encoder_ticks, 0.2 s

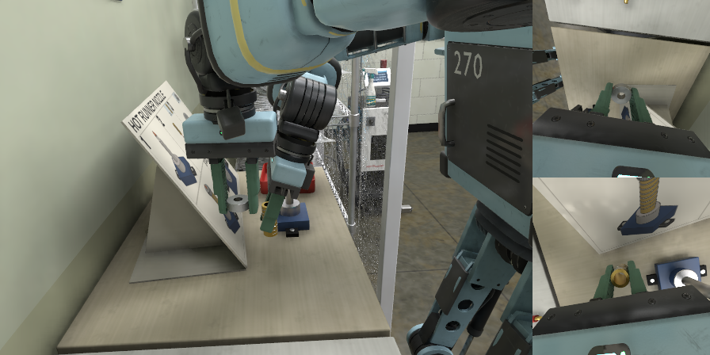R joints 87 6 -99 91 59 -80 92, 447 46 66, 35 0 -94, -1 -100 0, 24. L joints 105 30 -105 91 97 -79 142, 484 150 151, 0 0 -100, 99 -13 0, 30. Torso joints 519. Base. Camera 440 609 375, 1 -93 -38, -100 2 -6
3042,2111,918,3088,2723,1141,3089,24,3246,2390,849,3084,3152,1153,3662,30,519,0,0,2048

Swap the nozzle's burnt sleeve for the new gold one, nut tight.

3084,2167,944,3180,2760,1100,3102,0,3245,2389,848,3083,3152,1153,3662,0,519,0,0,2048
